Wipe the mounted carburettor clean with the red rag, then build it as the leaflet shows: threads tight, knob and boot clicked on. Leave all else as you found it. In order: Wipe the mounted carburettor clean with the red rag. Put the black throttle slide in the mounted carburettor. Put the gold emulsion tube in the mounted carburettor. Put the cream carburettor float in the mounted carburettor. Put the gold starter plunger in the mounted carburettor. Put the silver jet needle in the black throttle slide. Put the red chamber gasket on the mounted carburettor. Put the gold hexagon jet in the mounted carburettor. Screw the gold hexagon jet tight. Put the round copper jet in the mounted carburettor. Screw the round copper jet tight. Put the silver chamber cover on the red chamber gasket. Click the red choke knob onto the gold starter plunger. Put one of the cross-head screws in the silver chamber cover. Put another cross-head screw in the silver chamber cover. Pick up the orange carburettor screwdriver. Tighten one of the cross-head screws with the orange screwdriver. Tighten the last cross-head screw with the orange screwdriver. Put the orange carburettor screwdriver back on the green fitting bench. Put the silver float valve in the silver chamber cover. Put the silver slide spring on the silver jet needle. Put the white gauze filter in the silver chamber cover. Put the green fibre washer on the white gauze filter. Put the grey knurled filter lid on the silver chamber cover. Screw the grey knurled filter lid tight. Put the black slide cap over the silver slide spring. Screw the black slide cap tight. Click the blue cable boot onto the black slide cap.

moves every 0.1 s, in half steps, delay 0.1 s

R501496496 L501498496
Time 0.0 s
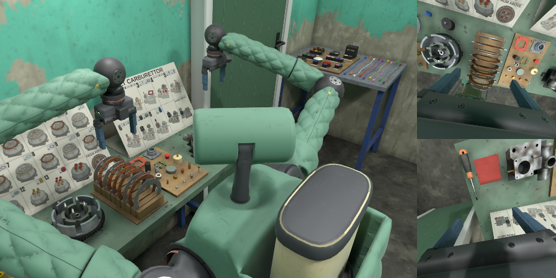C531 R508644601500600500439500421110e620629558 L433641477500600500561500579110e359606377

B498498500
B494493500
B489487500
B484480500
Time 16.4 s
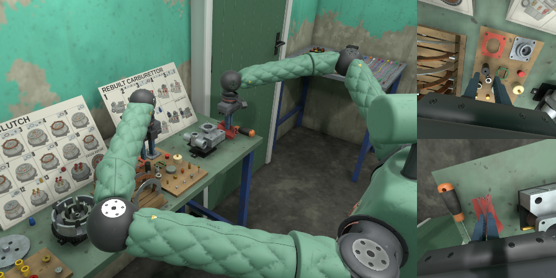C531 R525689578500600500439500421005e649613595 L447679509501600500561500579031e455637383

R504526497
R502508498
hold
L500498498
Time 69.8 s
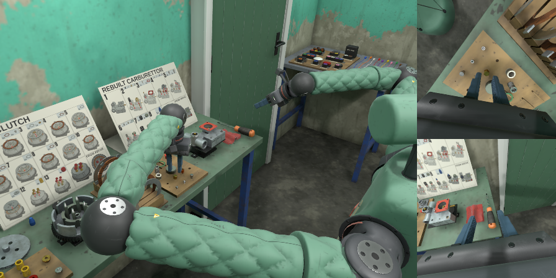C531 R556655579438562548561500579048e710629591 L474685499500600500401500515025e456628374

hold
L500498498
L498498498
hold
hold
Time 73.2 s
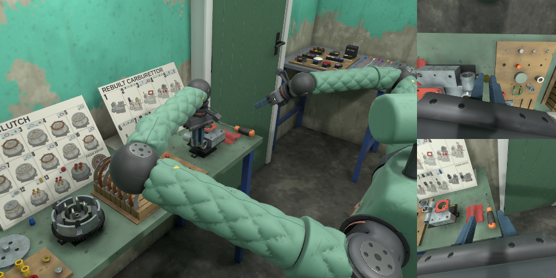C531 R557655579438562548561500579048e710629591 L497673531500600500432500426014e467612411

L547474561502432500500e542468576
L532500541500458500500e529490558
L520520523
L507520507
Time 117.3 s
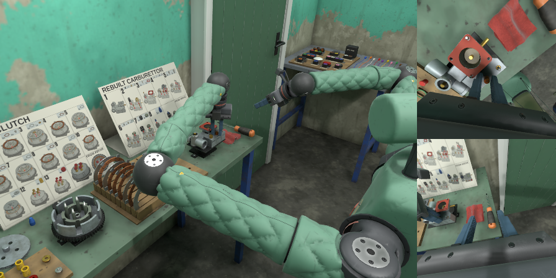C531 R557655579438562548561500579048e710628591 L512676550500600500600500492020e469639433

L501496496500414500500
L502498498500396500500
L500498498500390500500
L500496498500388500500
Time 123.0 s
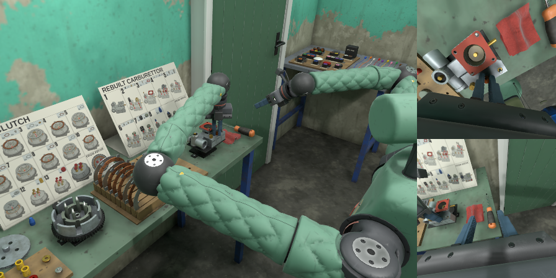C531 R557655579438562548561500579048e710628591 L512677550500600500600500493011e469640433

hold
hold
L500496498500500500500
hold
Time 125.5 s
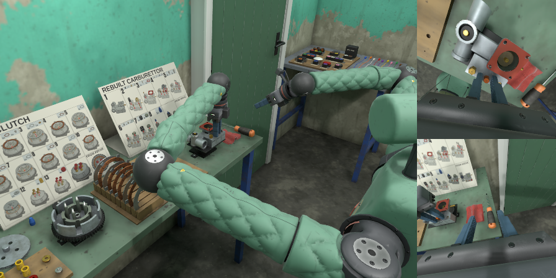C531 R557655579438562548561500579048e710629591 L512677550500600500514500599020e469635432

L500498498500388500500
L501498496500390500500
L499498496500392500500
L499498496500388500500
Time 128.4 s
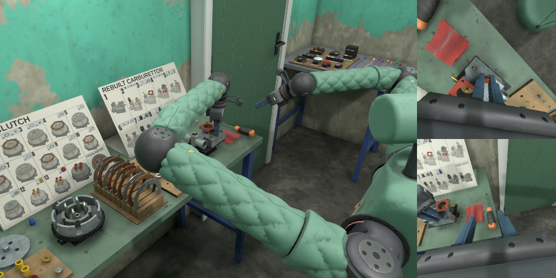C531 R556655579438562548561500579048e710628591 L512677550500600500466500406011e472620430

L501498496500612500500e498528513
L501498496500612500500
L499498496500612500500
L499498496500608500500
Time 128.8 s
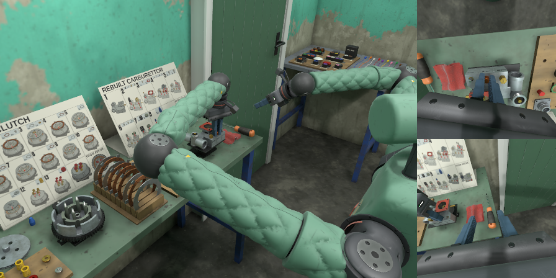C531 R557655579438562548561500579048e710629591 L512677550500600500408500461011e471625430

L499498496500610500500
L499498496500608500500
L499498496500610500500
L499498496500608500500
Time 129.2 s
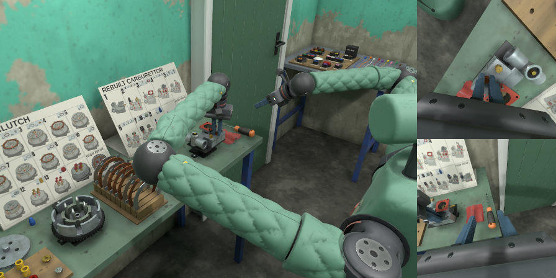C531 R557655579438562548561500579048e710628591 L512677550500600500408500540011e470630431

L499498496500608500500
L499498496500608500500e502520512
L499498496500608500500
L499498496500610500500
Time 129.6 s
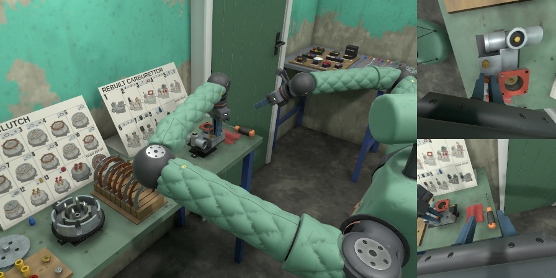C531 R557655579438562548561500579048e710628591 L512677550500600500466500594011e469633431

L499498496500610500500
L499498496500606500500
L499498496500610500500
L499498496500610500500
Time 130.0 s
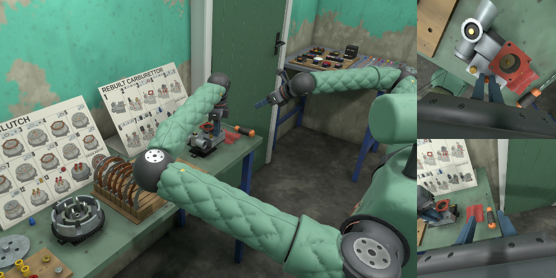C531 R557655579438562548561500579048e710628591 L512677550500600500545500589011e469637432

L499498496500594500500e504514513
L501500496500554500500
hold
hold
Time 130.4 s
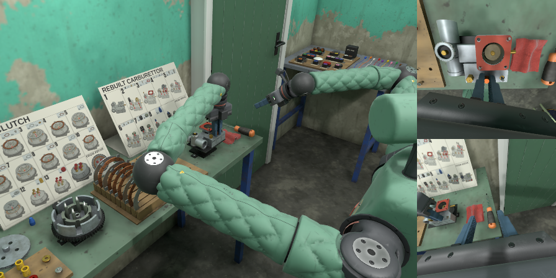C531 R557655579438562548561500579048e710628591 L512677550500600500579500561011e469638432

L500498498
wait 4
L500498498500500500500
hold
hold
hold
L500498498500500500510
L500498498500500500509
hold
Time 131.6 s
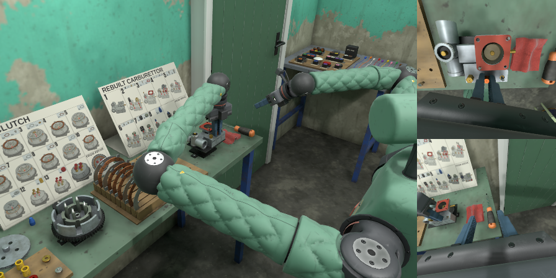C531 R557655579438562548561500579048e710629591 L512677550500600500579500561013e469638432

hold
hold
hold
L501476496
L499454496
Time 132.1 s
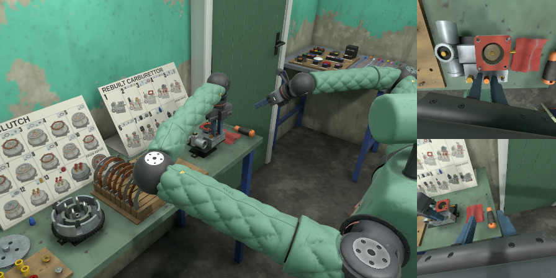C531 R556655579438562548561500579048e710629591 L512675550500600500579500561020e469638433

L491430495
L478424492500498502500
L449446485500494502500
L422482481500490500519
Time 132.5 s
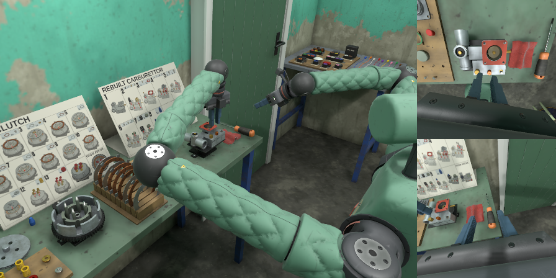C531 R557655579438561548561500579048e710629591 L506662549499600500578501563020e469631430

L405508478500488498500
L405520478500488500500
L409526480500490502500
L411524479502490502500
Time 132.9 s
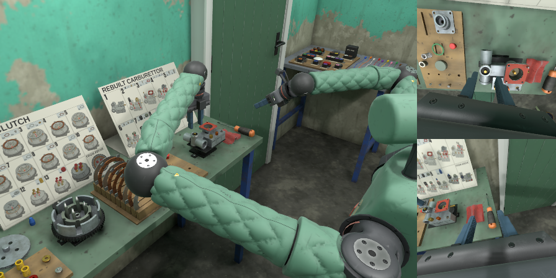C531 R556655579438562548561500579048e710629591 L486666545500600500572500569039e465634422

L407526480500488500500
L405526478500488500500
L407526480500490500500
L407526478500490500500
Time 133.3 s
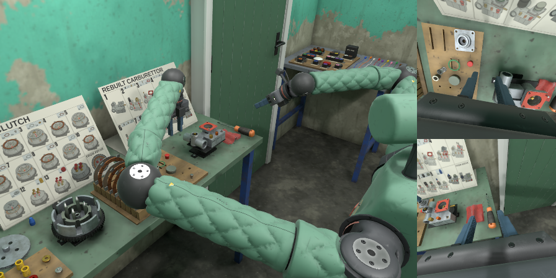C531 R557655579438562548561500579048e710629591 L465672541500600500566500575039e462638416

L411526479500488502500
L415528480502488502500
L441532486
L472532491
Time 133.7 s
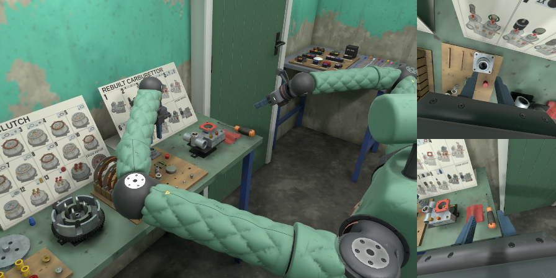C531 R556655579438562548561500579048e710629591 L448679537500600500561499579039e460642412

L491520495
hold
hold
hold
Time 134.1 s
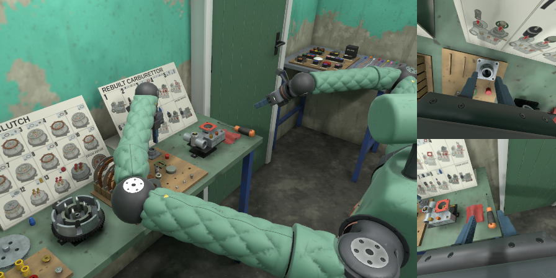C531 R557655579438562548561500579048e711629591 L447682537500600500561500579039e459644411

L500512498e503506518
L500528498
L500532498
L500524498500500500500
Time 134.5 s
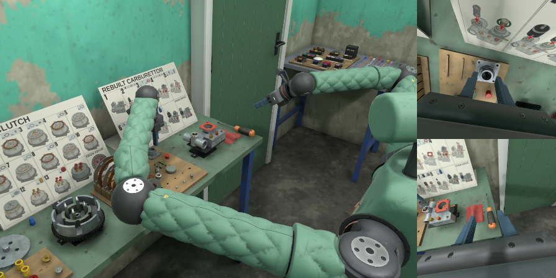C531 R556655579438562548561500579048e710628591 L447688537500600500561500579039e459645411

L502510498
hold
hold
L502498498500500500462
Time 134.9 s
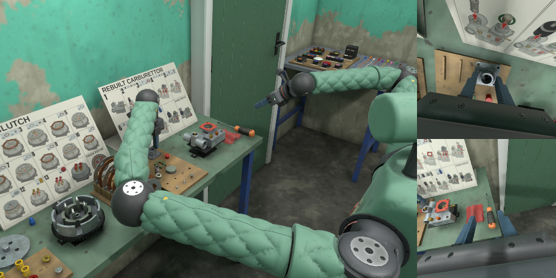C531 R557655579438562548561500579048e710628591 L447689537500600500561500579039e459646411

L500498498
hold
hold
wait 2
L502490498
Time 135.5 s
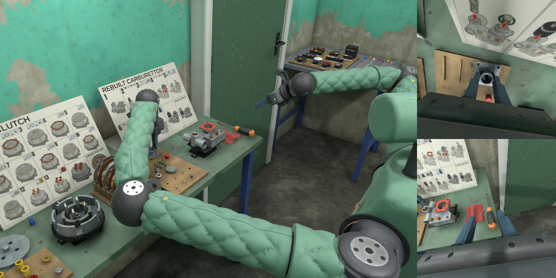C531 R557655579438562548561500579048e710628591 L447689537500600500561500579029e459646411

L502478498
L506460499
L514446502
L537436512
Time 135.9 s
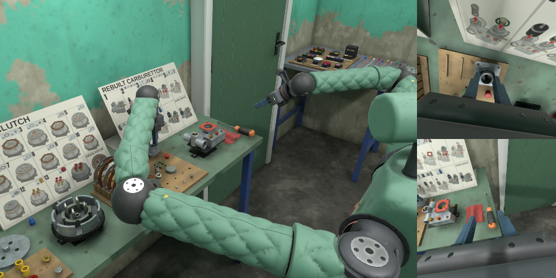C531 R556655579438562548561500579048e711628591 L448682538500600500561500579029e460643412

L561438522500502500500
L579448531
L585458534500502500500
L585464532
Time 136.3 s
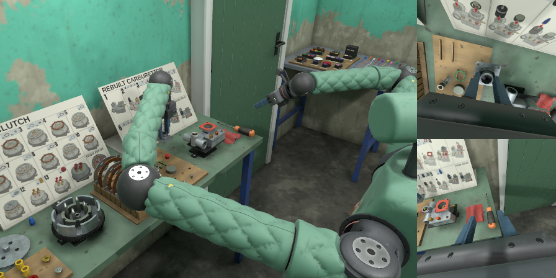C531 R557655579438562548561500579048e711628591 L464671544500600500562500579029e463637419

L585464532500502500500
L587462531
L587464531
L585464532502502500500
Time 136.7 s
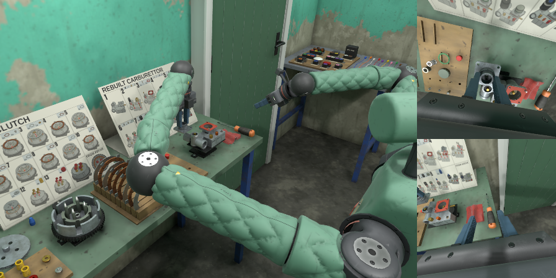C531 R556655579438562548561500579048e710628591 L482664552499600500563501578029e468633428

L585466534
L585474532500502498500e537484558
L581488530
L550512518500502500500
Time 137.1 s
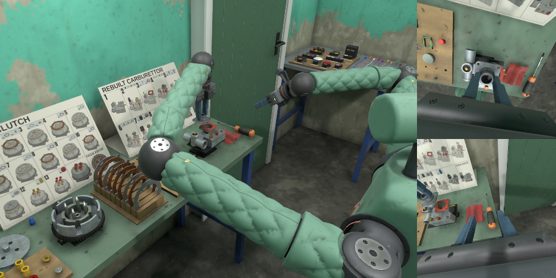C531 R557655579438562548561500579048e710629591 L500660560500600500564500577029e474629438

L521530506
L502524498
L499508496
hold
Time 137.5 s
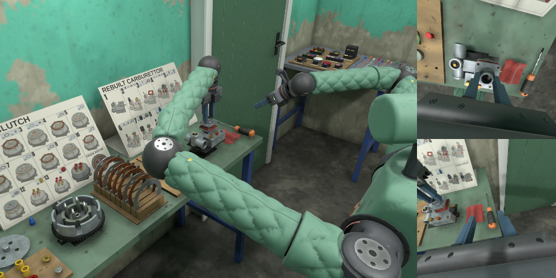C531 R556655579438562548561500579048e710628591 L503665561500600500564500577029e474631440

hold
hold
hold
L499500496
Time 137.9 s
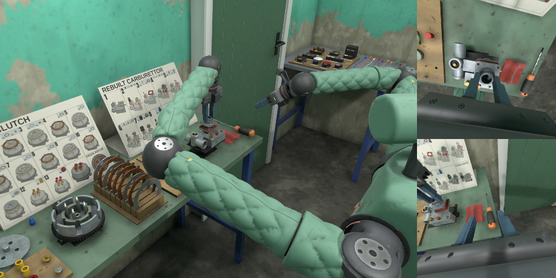C531 R557655579438562548561500579048e710629591 L503664561500600500564500577029e474631440

L499504496
L501506496
L501508496
L502508498
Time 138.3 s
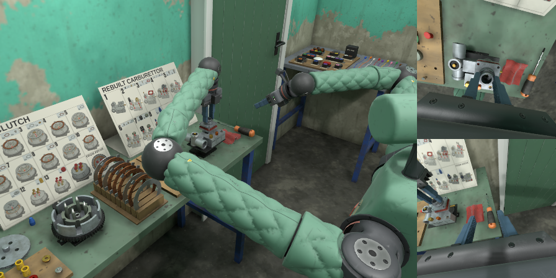C531 R557655579438562548561500579048e710629591 L503666561500600500564500577029e474632439

L500508498
L500504498
L501500496
hold
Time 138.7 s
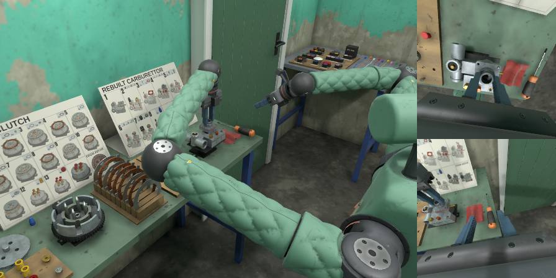C531 R557655579438562548561500579048e710629591 L503668561500600500564500577029e474633439

hold
hold
L500498498500500500510
L500498498502500500507
hold
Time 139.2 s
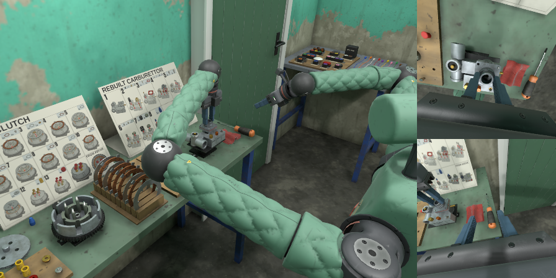C531 R557655579438562548561500579048e710629591 L503668561500600500564500577039e473633439

L501496496500500500500
hold
hold
hold
hold
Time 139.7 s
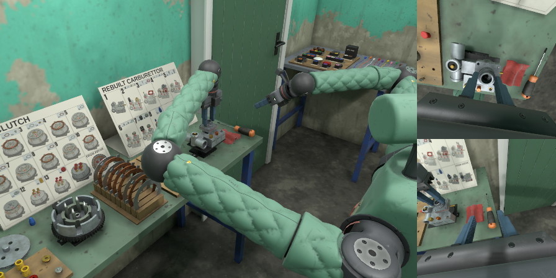C531 R557655579438562548561500579048e710629591 L503668561500600500564500577036e473633439

hold
L500486498
L497472496
L485458486
L469460473
L446486457500498500500
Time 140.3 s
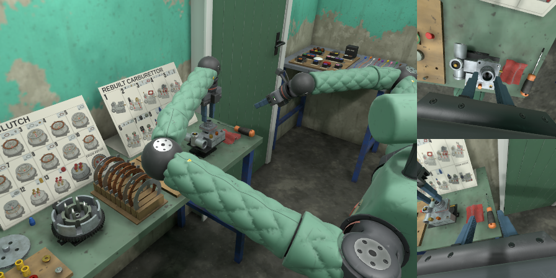C531 R557655579438562548561500579048e710629591 L501662559500600500564500577036e473630437

L427520444500498500492
L418538439500498500500
L416540438500496500500
L422538441
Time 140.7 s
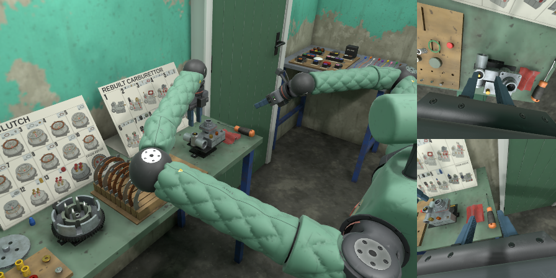C531 R556655579438562548561500579048e710629591 L485667548500600500563500578028e465635423

L422538441500498500500
L420540441500496500500
L425544444
L448548460
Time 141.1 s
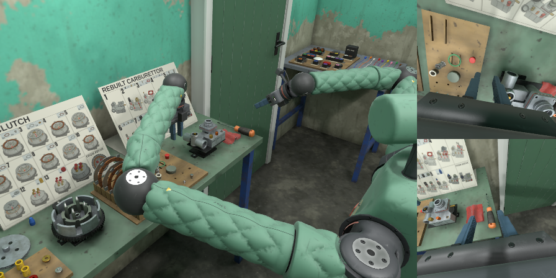C531 R557655579438562548561500579048e710629591 L468676535500600500561500579028e459642409

L474544478
L495528493
hold
hold
